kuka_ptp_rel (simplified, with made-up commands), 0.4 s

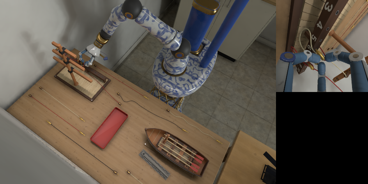R joints 69 50 -12 104 98 51 -151, 343 -503 92, 75 -22 -63, 64 -4 77, 13, tips 0 -13 129, 13 8 132, -13 7 131. Torso joints 590. Base. Camera 813 163 1152, -42 -22 -88, -55 83 6

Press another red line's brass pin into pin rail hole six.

PTP_REL {A1 -9.69, A2 -4.18, A3 -7.07, A4 -4.66, A5 -20.25, A6 -6.86, A7 17.68}
GRIP(17.0)
SET_thumb({thumb_x 0.0, thumb_y -2.1, thumb_z 1.8})
SET_index({index_x 1.1, index_y 0.0, index_z -0.2})
SET_middle({middle_x -1.2, middle_y 1.2, middle_z 0.2})
